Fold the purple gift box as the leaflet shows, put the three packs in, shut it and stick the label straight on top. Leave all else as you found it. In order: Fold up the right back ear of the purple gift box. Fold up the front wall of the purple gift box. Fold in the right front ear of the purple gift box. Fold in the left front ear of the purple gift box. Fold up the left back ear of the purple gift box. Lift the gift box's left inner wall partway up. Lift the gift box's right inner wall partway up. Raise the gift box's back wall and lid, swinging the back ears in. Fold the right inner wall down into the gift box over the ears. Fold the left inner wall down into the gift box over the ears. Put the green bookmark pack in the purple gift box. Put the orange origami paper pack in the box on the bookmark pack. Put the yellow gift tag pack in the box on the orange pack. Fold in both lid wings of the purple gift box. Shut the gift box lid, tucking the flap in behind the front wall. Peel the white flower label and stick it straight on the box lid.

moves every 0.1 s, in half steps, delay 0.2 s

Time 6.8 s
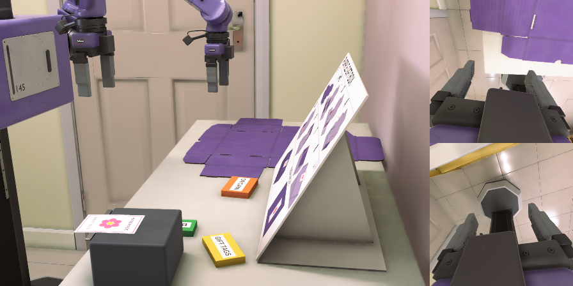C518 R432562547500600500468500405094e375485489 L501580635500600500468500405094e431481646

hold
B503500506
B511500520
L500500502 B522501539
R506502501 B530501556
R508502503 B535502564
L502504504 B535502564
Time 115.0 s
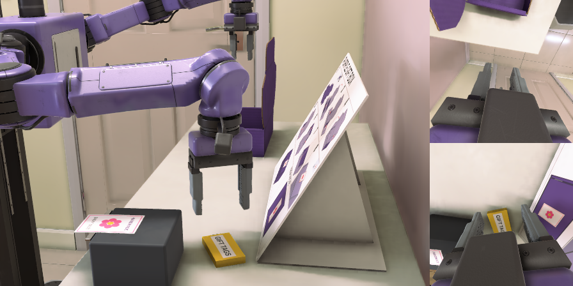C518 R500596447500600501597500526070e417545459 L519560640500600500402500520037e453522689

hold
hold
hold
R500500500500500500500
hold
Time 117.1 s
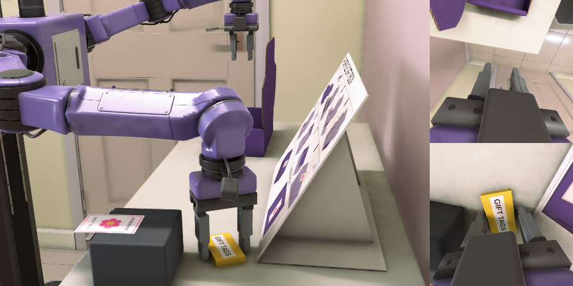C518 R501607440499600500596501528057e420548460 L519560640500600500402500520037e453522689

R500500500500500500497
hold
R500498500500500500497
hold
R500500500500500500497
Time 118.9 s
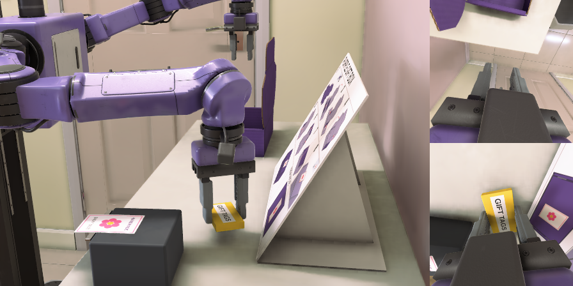C518 R502598459500600499598500521046e418545459 L519560640500600500402500520037e453522689

R504478627502514502500
R504478629502514500500
R504478627500512500500
R504478627500512500500e541492525
R504478627500512502500e548494530
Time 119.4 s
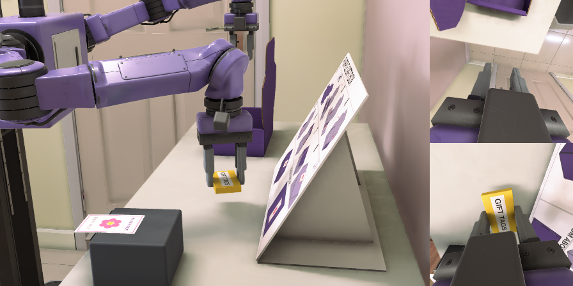C518 R503593487500600500599500510046e424543462 L519560640500600500402500520037e453522689

R506478626502514500500e551494534
R506478626502514500500e554488542
R505480624502514500500e556486545
R505480624500514500500
R507482624500514500500
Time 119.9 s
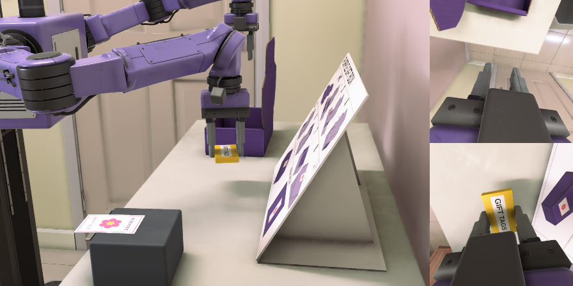C518 R504589514500600500600500500046e435541470 L519560640500600500402500520037e453522689

R507484624500514500500
R511484624500512500500e557484572
R511486622500512500500e554486576
R515490621502512500500e550490580
R519494619502514500500e547486587
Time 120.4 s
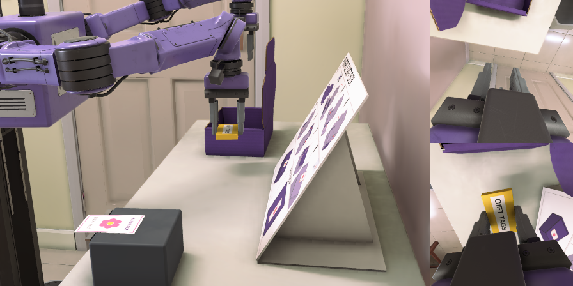C518 R506585541500600499600500490046e448536484 L519560640500600500402500520037e453522689

R523502618502514500500e544490593
R525508618500512500500e541500602
R524520616
R520530612
R518542611502502498500
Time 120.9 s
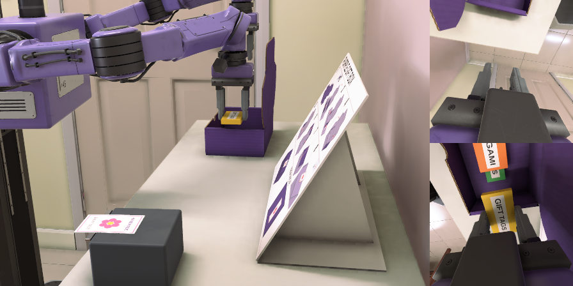C518 R511585569499600499598501480046e457535505 L519560640500600500402500520037e453522689

R513548603e514526595
R509556571502500498500e508534567
R504560536e504538532
R501552508e501530506
R500536498
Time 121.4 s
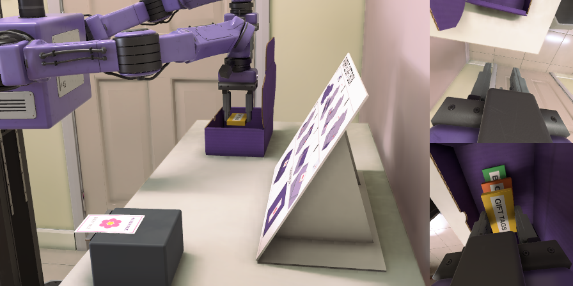C518 R514594588499600499598501479046e461540523 L519560640500600500402500520037e453522689

R500518498
hold
hold
hold
R500504500500500500516 L531494476
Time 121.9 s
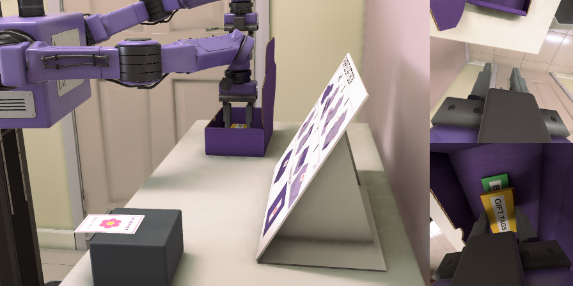C518 R514600588500600500598500480046e461542523 L519560640500600500402500520037e453522689

L560488450500500502500
R500500498 L584484429500500504500
R501490496 L587484423
R500468498 L580484430500500502500
R500446500 L571486439
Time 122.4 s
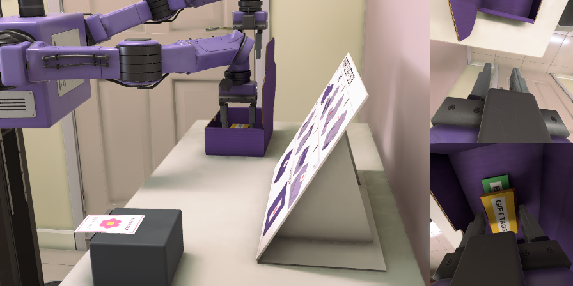C518 R514600588500600500598500480062e461542523 L529558632498600500402498520037e462520673

R497428494e499466494 L556490451500500500500
R493414473e497458472 L536496467
R486406449500500502496e492456449 L516498484
R484400433e488448439
R483400430500500502494e484446439
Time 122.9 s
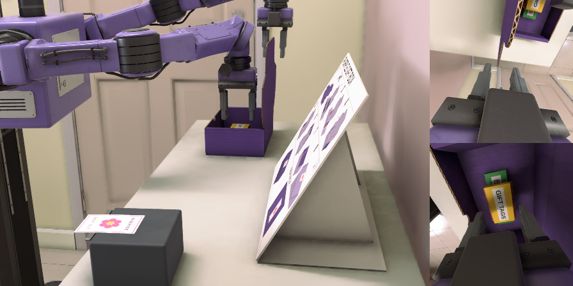C518 R513587585500600500598500480062e460535519 L542556621496600500402496520037e466521647

R487402431e481450444
R493408428500500502494e480454450
R501416427e481462458
R509424428500500504493
R521438429
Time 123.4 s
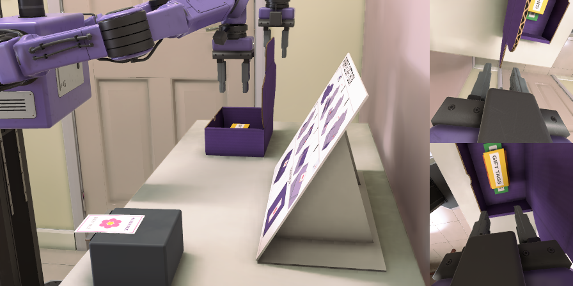C518 R511565569499600501598501480046e456524507 L542556621497600500402497520037e466521647

R534452431498500502497
R548468432498500502500
R558484432
R567500435
R566512444e514520529
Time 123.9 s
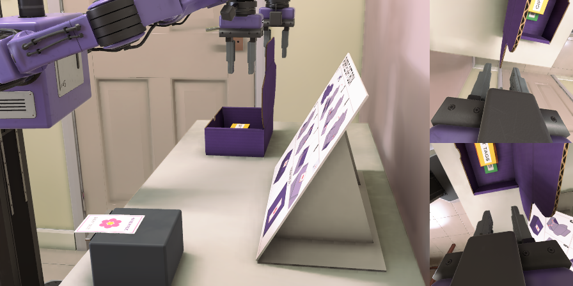C518 R518555554497600501598503480036e454520505 L542556621497600500402497520037e466521647

R544512464500500500500
hold
hold
hold
R500500500
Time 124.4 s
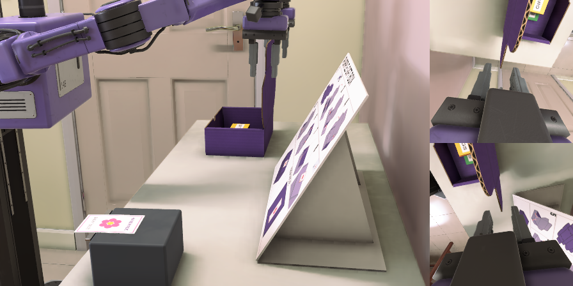C518 R527556546496600501598504480036e456523509 L542556621497600500402497520037e466521647

R502508500500498500500 L500508498
R500530500500494498500 L500530498500504500500
R498550500500492498500 L500550500500506498500
R498556500 L500556500e505528540
R500546500 L500544500
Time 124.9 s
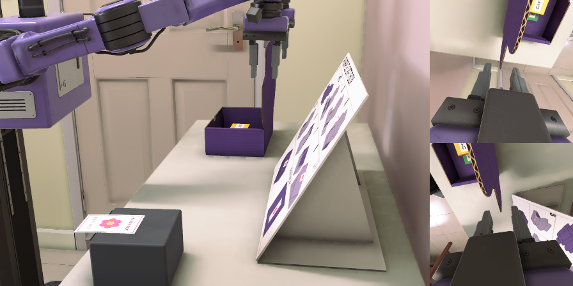C518 R527560546497600500598503482036e456525507 L542560621498600500402497522037e467522650

L500524500
R498510500
hold
R498500500500500500492 L498500500500500500491
hold
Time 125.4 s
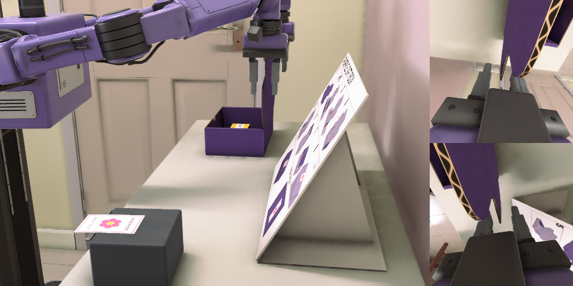C518 R526566546498600500599502483036e456527505 L542566621498600500403498523037e467525654

L500502500
hold
R500500500500500500472 L500500500500500500472
hold
hold
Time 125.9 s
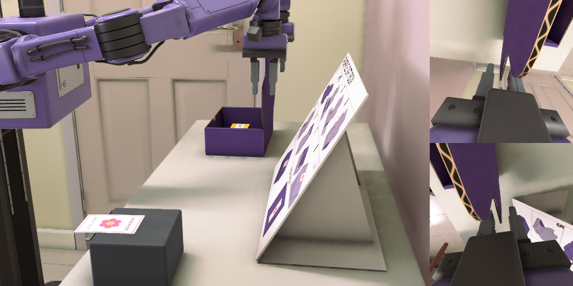C518 R526566546498600500599502483002e456527505 L542566621498600500403498523002e467525654

hold
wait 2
R490500501500516498500 L490500499500486498500
R482500500500530496500e491496473 L482500498500470496500
R474500499499544494500e487494463 L473500495499458494500
R472500499499546494500e485494464 L471500494497454494500
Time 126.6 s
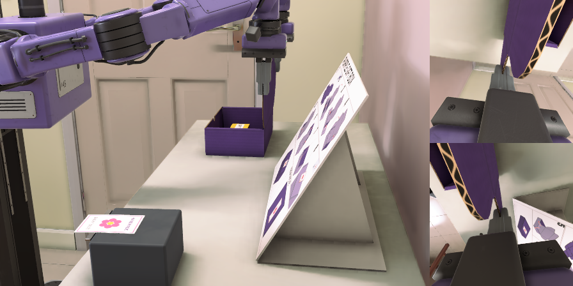C518 R525566547499600500596500473001e456527503 L540566621500600500401500513002e467525657

R474502501499546494500 L470500490497454494500
R474502503499546494500 L471500492497454494500
R474502505501548494500 L470502490497454494500
R476502505501548494500 L472502487495454495500
R477502507501548494500e488486481 L474502485495454495500
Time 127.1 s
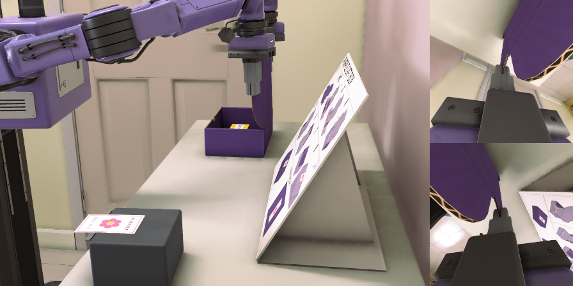C518 R519566547505600499581496442001e452525496 L534566619505600499403505478002e464521667

R479502507501546494500e490490483 L474502485495454495500e489490524
R479504509503546494500 L474502485495454495500
R479504511503546494500 L474502483495454495500
R481504510503546494500 L476504483493454495500
R481504510503546494500 L475504481493454495500
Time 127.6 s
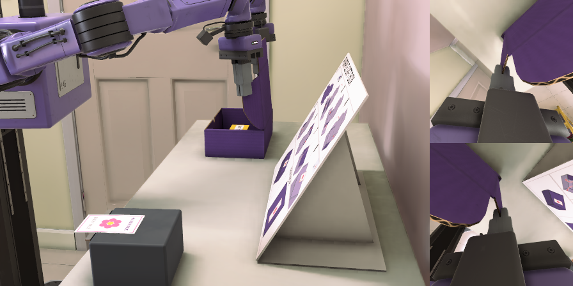C518 R515567549509600498559493419001e449522492 L529567617509600498414507449002e461518673

R483504512503546494500e493488495 L477504481493454495500
R486504514505546493500 L477504479493456495500
R488504514505546493500 L479504478491456495500e493490507
R488504514505546493500 L481504476491456495500e493490505
R488504514505546491500 L483504476491454495500e494490501
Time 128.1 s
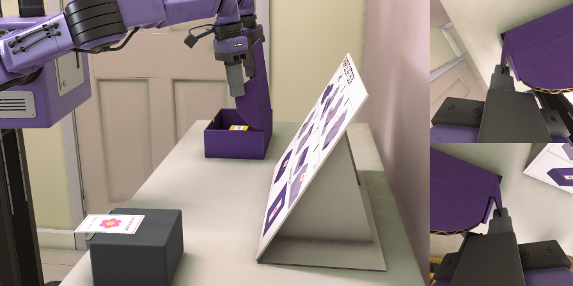C518 R511568551514599497527493404001e447518490 L524568613514599497437507423002e458514675

R490504513505546491500 L483504476491454495500
R492504513507546491500 L483504476489456495500
R494504513507544493500 L485504476489456495500
R496504515507544493500 L487504475489456495500
R496506513507542489500e497488504 L487506475489458493500e496486497
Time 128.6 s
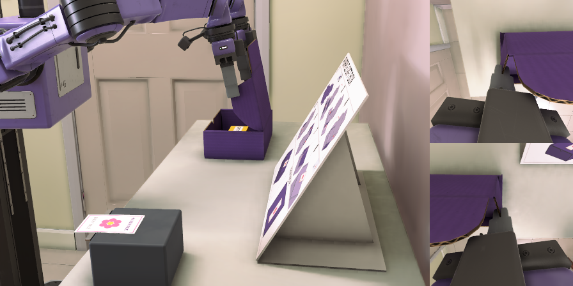C518 R509569555520598496490498401001e446515491 L520569607520598496470502405002e457511675

R487514512504532479500e491492491 L482514486490470481500e488492520
R479522507498516466500e485496480 L475522495490486469500
R470530506493502459500e483496476 L470530506491498459500
R468534504488496455500e483494480 L471534508492502455500
R472536501486494455500e490498487 L473538509494506454500
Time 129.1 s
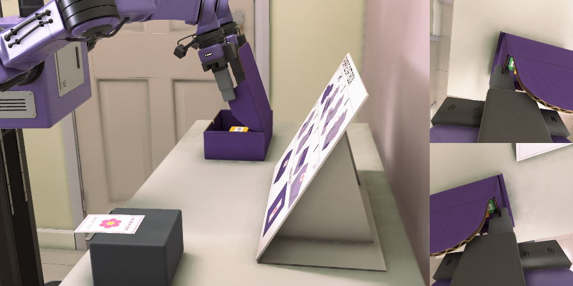C518 R506573557539592492474503403001e444513489 L516573605540592492485498401002e454509680

R476538501484494456500e498500496 L477540509494508454500
R480540500485494458500 L481540508497508456500
R482540500485496458500 L483542508497506456500
R486538500487496459500 L487540506495504458500
R488534501489498463500 L489536505496504464500
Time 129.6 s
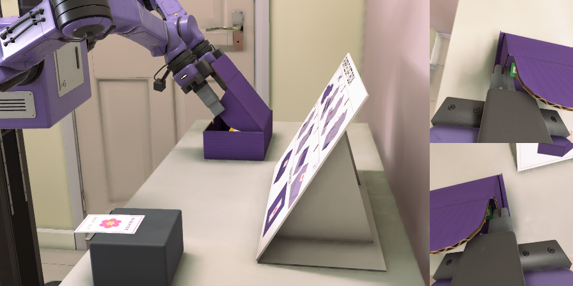C518 R501581557565575487479501402001e443513488 L512580606566574487480500402002e450513689

R494524501493498475500 L492524503497502476500
hold
R500502500
hold
hold
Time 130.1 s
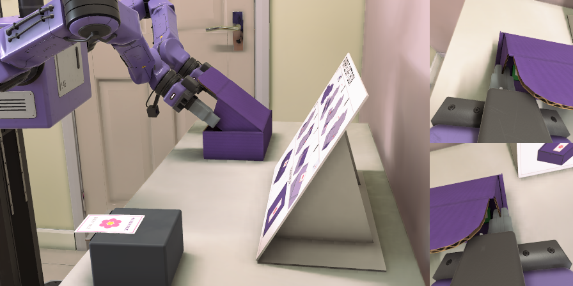C518 R500585557577562484481499402001e446513491 L510585607577561484479501402002e451518691

L500500500500500500518
L492494501
L465474506
L436450508500500502496
L426430489501500512500e469454508
L431420462505500522494e483436478
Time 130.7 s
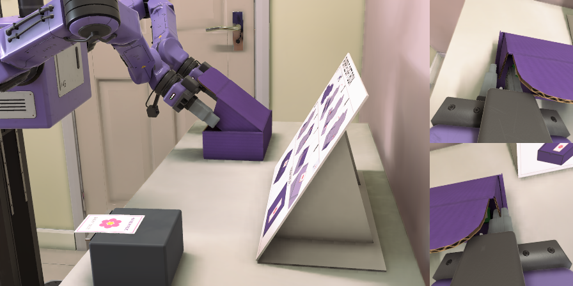C518 R500585557577562484481499402001e446513491 L507583607577561484479501402020e448516693

Re502506500 L435416444506500532500e490426455
L436418441508498533500e490424449
L447422446506498533500
L468428450506498533491
L500440448506498533500
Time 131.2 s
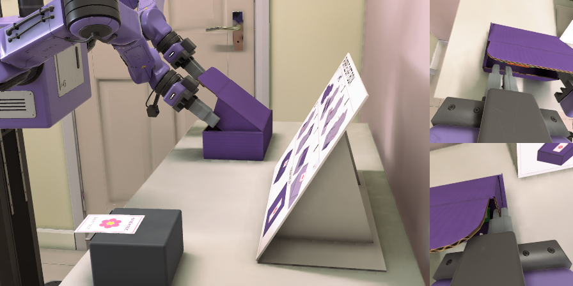C518 R500585557577562484481499402001e446514491 L492566600566574487480500402009e444502686

L527456444506498533500
L537484457506500530500
L531510476503500522500e532514466
L517518492501500512500
R500498502500500498518
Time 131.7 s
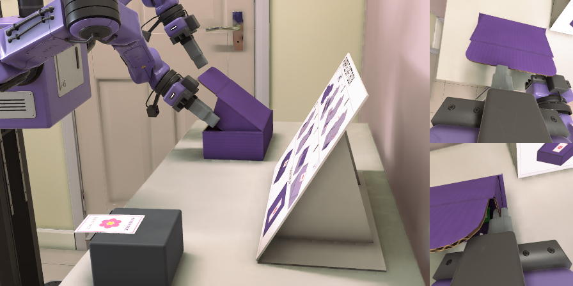C518 R500585557577562484481499402001e446514491 L494557589546588492481501402000e448497674

R498498500
R492494501
R465474506
R442454507500498502500
R453444482495488509500e454476451
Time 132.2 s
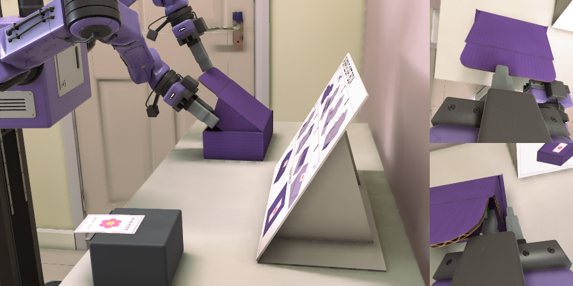C518 R499585557577562484480499402019e446513491 L495558589543590492481500402000e450499674

R487448447488478516500e432504408
R527456426482468520500
R547464428483466522496
R562472446483464522500
R568480463481464523496 L500502502
